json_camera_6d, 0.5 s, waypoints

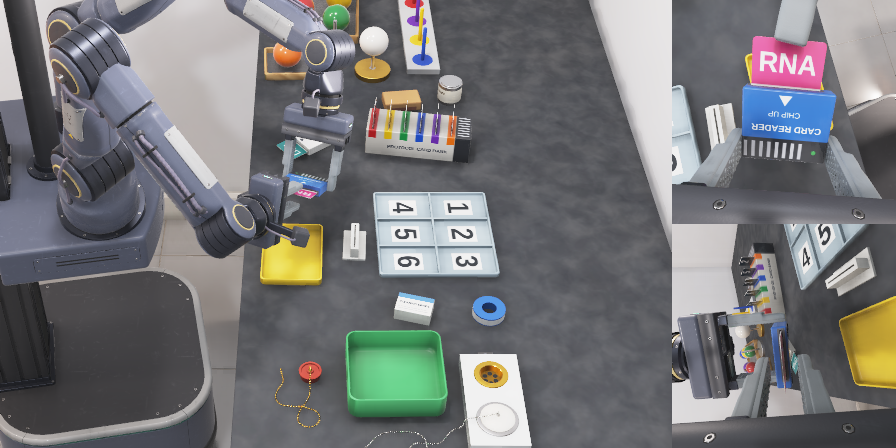R -71 -45 1844, 41 -24 88, -16 93 33, 24. L -46 -78 1928, -15 94 31, -95 -23 21, 70. Camera 1380, 2 -73 -68
{"right": {"position": [-0.071, -0.045, 1.844], "rotation": [0.898, 0.279, -0.341, -0.164, 0.930, 0.329], "gripper": 0.024}, "left": {"position": [-0.046, -0.078, 1.928], "rotation": [-0.272, 0.266, -0.925, -0.950, -0.228, 0.214], "gripper": 0.070}}

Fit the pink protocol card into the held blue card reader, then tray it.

{"right": {"position": [-0.093, 0.006, 1.733], "rotation": [0.898, 0.279, -0.341, -0.163, 0.930, 0.330], "gripper": 0.024}, "left": {"position": [-0.064, -0.050, 1.928], "rotation": [-0.158, 0.484, -0.861, -0.985, -0.141, 0.101], "gripper": 0.060}}
